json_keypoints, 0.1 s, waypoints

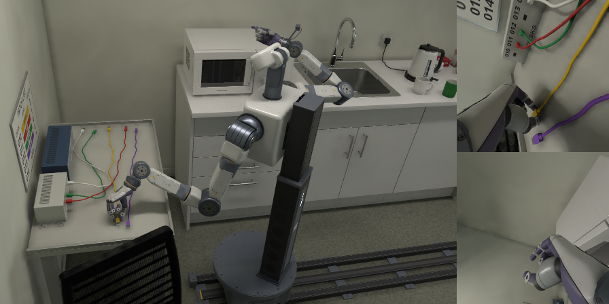R 341 -407 573, 62 69 37, 77 -63 -12, 14, tips 15 26 125, 16 67 125, 6 44 75, -10 40 66, -21 39 59. L 425 563 15, -34 39 -86, -74 -67 -1, 3, tips 15 -34 125, 16 -61 126, 6 -44 74, -10 -40 66, -21 -39 60. Base. Camera -519 1539 1303, 36 -74 -57, -87 -49 8
{"right": {"points": [266.4, -489.8, 528.9, 327.3, -395.8, 575.3, 353.9, -417.3, 571.3], "thumb": [14.7, 26.0, 124.6], "index": [15.5, 67.1, 125.1], "middle": [6.3, 43.7, 74.7], "ring": [-9.9, 40.0, 66.3], "little": [-20.7, 38.9, 59.4]}, "left": {"points": [466.0, 516.5, 118.1, 416.4, 555.6, 15.4, 433.7, 571.1, 15.6], "thumb": [15.1, -33.9, 125.2], "index": [15.7, -60.6, 126.3], "middle": [6.4, -43.6, 74.3], "ring": [-9.9, -40.3, 66.2], "little": [-21.5, -39.0, 59.7]}, "base": [0.0, 0.0, 0.000]}

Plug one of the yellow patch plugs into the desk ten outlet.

{"right": {"points": [266.5, -489.7, 529.0, 327.4, -395.7, 575.4, 353.9, -417.2, 571.4], "thumb": [14.8, 25.7, 124.6], "index": [15.3, 67.4, 125.1], "ring": [-9.9, 40.1, 66.5], "little": [-20.4, 38.9, 59.4]}, "left": {"points": [466.2, 517.2, 118.5, 417.8, 557.3, 15.8, 432.7, 570.7, 16.0], "thumb": [17.1, -51.8, 118.2], "index": [18.7, -42.6, 119.3], "middle": [6.4, -43.6, 71.3], "ring": [-9.9, -40.3, 63.2], "little": [-20.5, -39.0, 56.7]}, "base": [0.4, 0.3, 0.000]}
